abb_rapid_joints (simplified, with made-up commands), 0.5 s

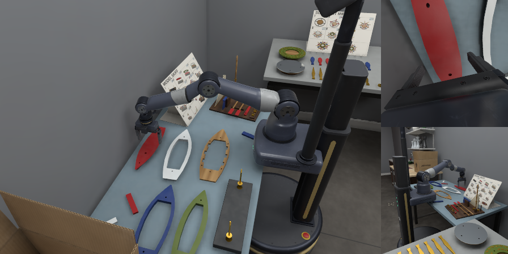R joints -10 78 27 0 75 -77, 718 120 797, 0 0 -100, -100 5 0, 110. Torso joints 478. Base. Camera 182 1120 1788, 22 -74 -64, -97 -26 -4
MoveAbsJ [-10.3,78.1,27.0,-0.1,74.7,-76.7], v10, fine, tool0;
g_MoveTo 110.0;
Set_torso [478.3];
Set_base [0.0,0.0,0.0];

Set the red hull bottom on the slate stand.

MoveAbsJ [-10.3,79.7,26.4,-0.1,73.6,-76.5], v20, fine, tool0;
Set_base [0.1,0.0,0.0];
